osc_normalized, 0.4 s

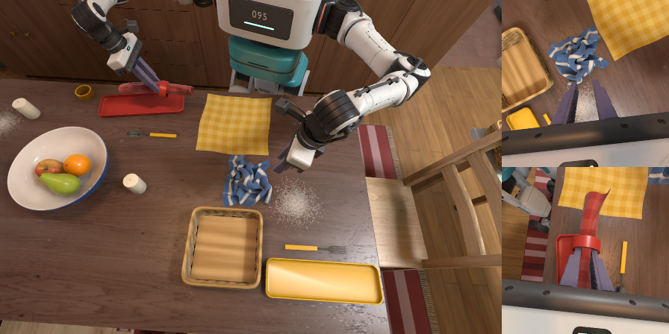R 372 -294 125, -9 38 -92, 97 26 1, 18. L 540 203 182, -1 -26 -97, -100 4 0, 30. Base. Camera 837 214 754, -41 -13 -90, -34 94 2

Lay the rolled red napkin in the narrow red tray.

[0.055, -0.365, -0.116, -0.054, -0.008, 0.162, 0.81, 0.000, 0.000, 0.000, 0.000, 0.000, 0.000, 0.53, 0.000, 0.000, 0.000]
